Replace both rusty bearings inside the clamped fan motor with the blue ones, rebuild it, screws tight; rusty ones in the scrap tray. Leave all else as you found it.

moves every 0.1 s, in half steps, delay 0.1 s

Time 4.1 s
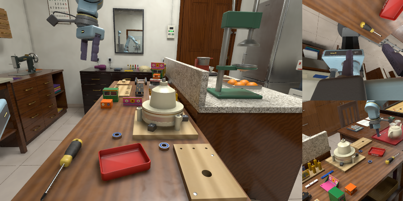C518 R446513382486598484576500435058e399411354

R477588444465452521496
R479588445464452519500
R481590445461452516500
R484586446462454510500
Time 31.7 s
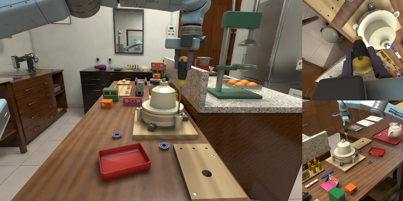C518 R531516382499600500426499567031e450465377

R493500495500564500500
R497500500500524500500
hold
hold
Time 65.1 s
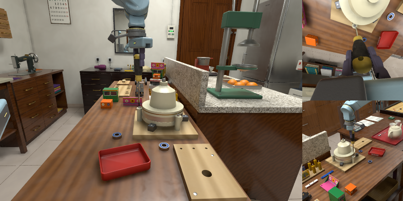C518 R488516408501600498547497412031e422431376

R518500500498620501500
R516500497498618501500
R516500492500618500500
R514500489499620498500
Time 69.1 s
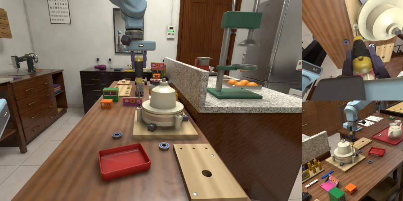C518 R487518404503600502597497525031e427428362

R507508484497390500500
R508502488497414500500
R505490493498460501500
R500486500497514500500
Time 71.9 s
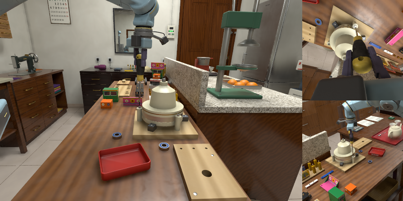C518 R493516401498600502438497579031e416444398

hold
R500500500
hold
hold
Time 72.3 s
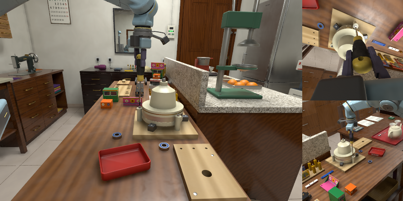C518 R493516401499600502440498580031e415444398

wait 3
R500510500
R500518500500492500500
R504516505501450502500
R508506509500406500500
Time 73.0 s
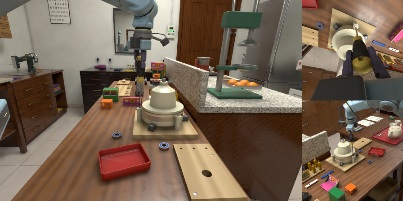C518 R493518401499600502438498578031e415444399

R507506515500386500500
R505506516498380501500
R500506516500378503500
R497506515500382503500
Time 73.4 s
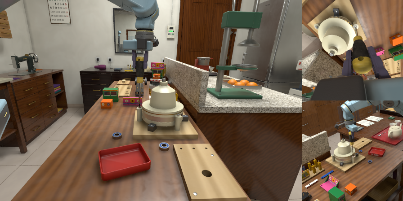C518 R495518404498600501401498512031e420441392

R491506515498378501500
R489506514498378501500
R485506510498380501500
R485506507497378503500
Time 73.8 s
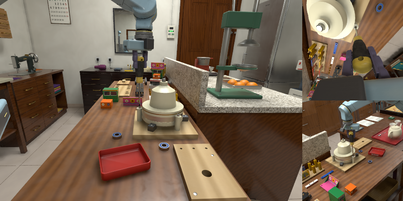C518 R493518408500600499436499423031e422436384

R483506501497380503500
R480506498497380503500
R482506494497380503500
R482508491497380503500
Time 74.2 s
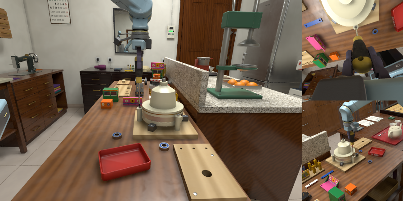C518 R490518409501600499509499400031e423433378

R484508487497380503500
R486508483497380500500
R490508482497382500500
R494508479497386503500
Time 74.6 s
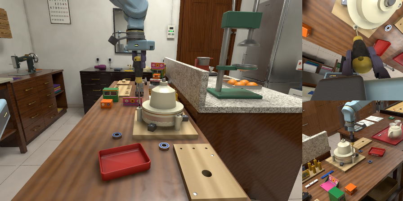C518 R487518407503600500588497454031e425429367

R499506480497386503500
R502506480497390500500
R505508481497390500500
R507508484497390500500
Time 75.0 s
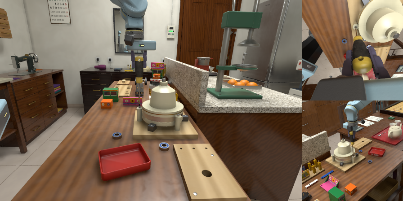C518 R487518403503600502594497534031e428428359

R509502485498414501500
R504490492498458501500
R499486498497512500500
R494488508497566500500
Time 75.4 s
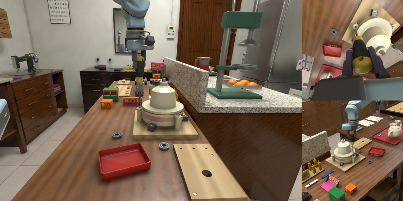C518 R488518401502600503567497574031e430429355

R493496513500598500500
R496500514500606500500
R496500514499606498500
R500500516497608500500e481504546
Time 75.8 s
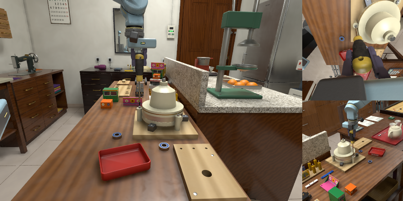C518 R487516404503600500599497510031e425428363

R504500517498612501500
R508500516500614500500
R510500512499618498500
R513498510499618498500
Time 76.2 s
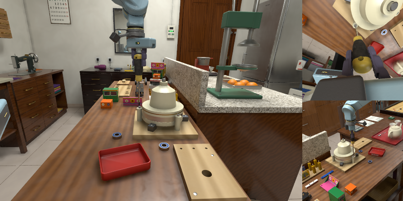C518 R488516407502600498574498432031e423430372

R515500509500618500500
R517500505500618500500
R518500500500618500500
R517500496498618501500
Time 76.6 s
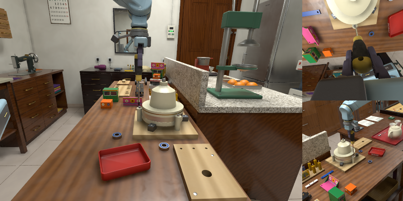C518 R490516408500600498505498400031e422433378

R516500492498618501500
R512500490499620498500
R510500487499618498500
R507500484500620500500
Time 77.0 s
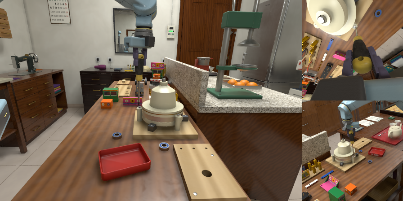C518 R494516407498600498425497433031e422437385

R505500483500620500500
R500500484500616500500
R497500484500618500500
R495500484500620500500e478518539
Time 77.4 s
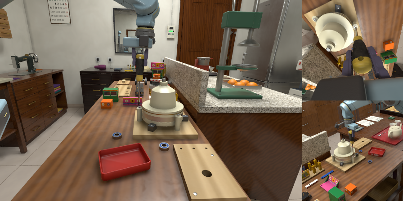C518 R495516404497600500401497516031e420440390

R490500485500610500500
R492498494499568498500
hold
R500500500500504500500
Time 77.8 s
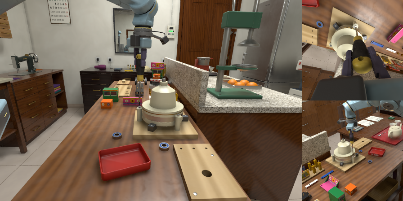C518 R493516401499600502438498579031e415443397

hold
hold
R500510500
R501518502500492500500
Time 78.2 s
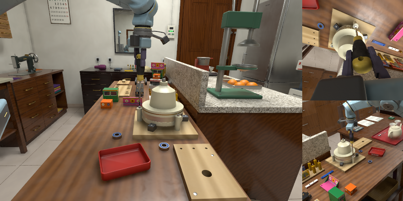C518 R493516401499600502440498580031e415443398

R505516506500450500500
R508506509500406500500
R509506514501384502500
R505506516500380503500
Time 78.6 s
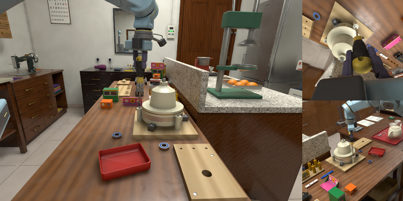C518 R494518402499600502410498544031e419441393

R500506516498380501500
R495506517498378501500
R491506515498380501500
R490506513500380503500
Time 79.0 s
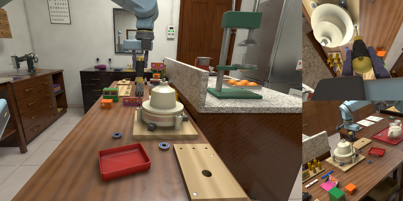C518 R495518406499600500405499468031e421439388

R486506509500380503500
R485506507497380503500
R481508502497380503500
R480508498498380501500
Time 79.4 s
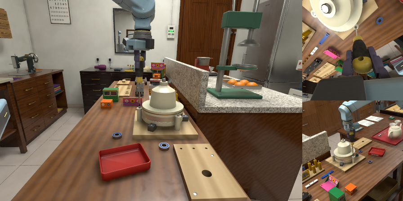C518 R492518408500600499465499406031e423435381

R481508495498378501500
R484508493497380503500
R486508489496380501500
R486508483498382501500
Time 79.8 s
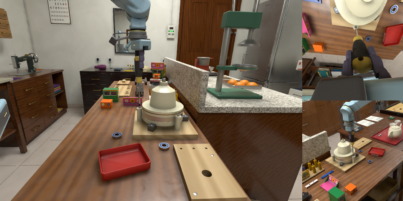C518 R489518408501600499551498414031e424431374

R489508480498384501500
R492508481498384501500
R498508481497388500500
R500508482497390500500
